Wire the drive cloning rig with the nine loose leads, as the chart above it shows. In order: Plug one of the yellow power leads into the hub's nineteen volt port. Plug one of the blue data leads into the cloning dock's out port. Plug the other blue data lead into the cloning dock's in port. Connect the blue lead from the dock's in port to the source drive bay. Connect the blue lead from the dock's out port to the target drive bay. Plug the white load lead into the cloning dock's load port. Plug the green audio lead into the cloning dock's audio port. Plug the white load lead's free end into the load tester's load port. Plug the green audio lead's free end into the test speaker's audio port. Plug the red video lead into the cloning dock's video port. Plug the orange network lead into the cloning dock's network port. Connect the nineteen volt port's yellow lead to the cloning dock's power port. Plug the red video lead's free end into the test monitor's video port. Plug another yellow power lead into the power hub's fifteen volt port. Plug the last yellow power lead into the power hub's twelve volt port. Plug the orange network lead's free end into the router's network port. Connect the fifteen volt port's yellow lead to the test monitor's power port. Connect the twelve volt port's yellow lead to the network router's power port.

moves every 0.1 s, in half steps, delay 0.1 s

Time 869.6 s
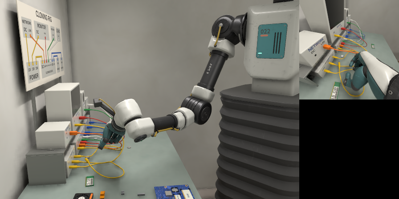C512 R456589459448586497495500600011t517529606i517565608m507544575r490540566l478539559e548559478

R498496530500498500500 B510513498
R496496529 B511514498
R497496532 B511514498
R497496532 B511514498
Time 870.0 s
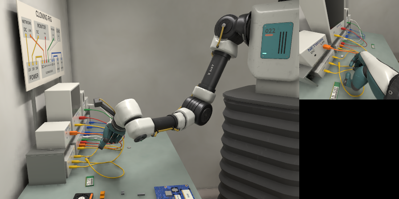C512 R456589460449586497495500600011t517529606i517565608m507544575r490540566l478539559e549559478

R497496532 B510514498
R497498533 B511514498
R497496533 B511514498
R497496533500498500500 B511515498
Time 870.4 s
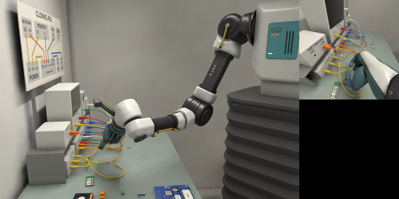C512 R456589460449586498495500600011t517529606i517565608m507544575r490540566l478539559e549559477

R497496533 B511515498
R497496532 B511514498
R497496533 B511514498
R495498533 B511514498
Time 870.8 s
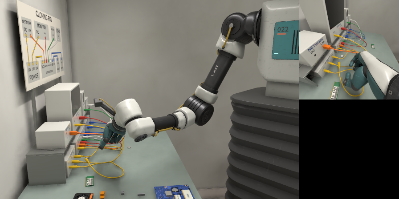C512 R456589460449586497495500600011t517529606i517565608m507544575r490540566l478539559e550559477

R497498533 B511514498
R498496530500498500500 B510514498
R497496532 B510514498
R498496530 B510513498
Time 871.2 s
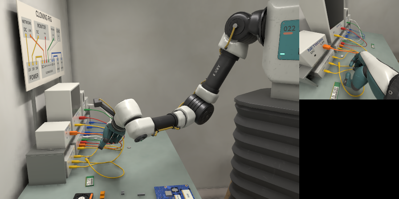C512 R456590460449586497495500600011t517529606i517565608m507544575r490540566l478539559e550557477

R498496530 B510513498
R496496529 B510513499
R496496529 B510513499
R497498527500498500500 B510512498
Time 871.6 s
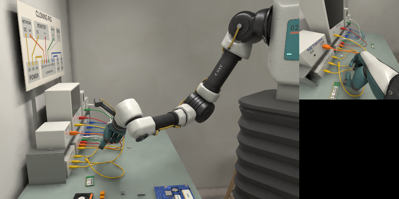C512 R456589460449586497495500600011t517529606i517565608m507544575r490540566l478539559e551555477

R498498525 B509511498
R498496525 B508511498
R496496524 B508511499
R499496523 B508510499
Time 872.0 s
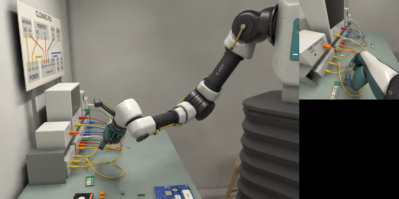C512 R456589460449586497495500600011t517529606i517565608m507544575r490540566l478539559e551553477

R498496519 B507509499
R498496519 B507509498
R498496519 B507509498
R498498519 B506508499
